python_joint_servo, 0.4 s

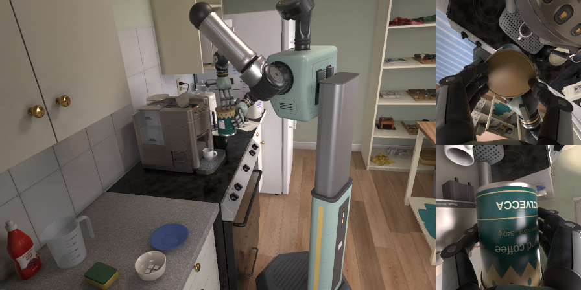R joints 90 43 -121 122 2 1 -18, 440 71 258, 10 91 -41, -99 11 0, 92, tips 0 -55 145, 23 53 147, 0 55 146, -23 53 147. L joints 141 17 -126 119 -52 34 -27, 440 76 356, -1 1 -100, 82 -57 -1, 71, tips 0 45 145, 23 -44 147, 0 -44 147, -23 -44 147. Torso joints 927. Base. Camera -551 1174 790, 64 -65 -41, -74 -67 -9
right.servo_j([1.577, 0.752, -2.116, 2.133, 0.032, 0.014, -0.314])
right.gripper.move(0.092)
right.move_thumb(0.000, -0.055, 0.145)
right.move_index(0.023, 0.053, 0.147)
right.move_middle(0.000, 0.055, 0.146)
right.move_ring(-0.023, 0.053, 0.147)
left.servo_j([2.455, 0.297, -2.200, 2.069, -0.900, 0.600, -0.475])
left.gripper.move(0.071)
left.move_thumb(0.000, 0.045, 0.145)
left.move_index(0.023, -0.044, 0.147)
left.move_middle(0.000, -0.044, 0.147)
left.move_ring(-0.023, -0.044, 0.147)
torso.move(0.927)
base.move(0.000, 0.000, 0.000)

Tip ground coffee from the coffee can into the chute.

right.servo_j([1.584, 0.756, -2.116, 2.139, 0.029, 0.012, -0.311])
right.gripper.move(0.077)
right.move_thumb(0.000, -0.017, 0.140)
right.move_index(0.023, 0.031, 0.146)
right.move_middle(0.000, 0.032, 0.146)
right.move_ring(-0.023, 0.029, 0.146)
left.servo_j([2.490, 0.303, -2.179, 2.049, -0.926, 0.657, -0.483])
left.gripper.move(0.073)
left.move_thumb(0.000, 0.047, 0.145)
left.move_middle(0.000, -0.043, 0.147)
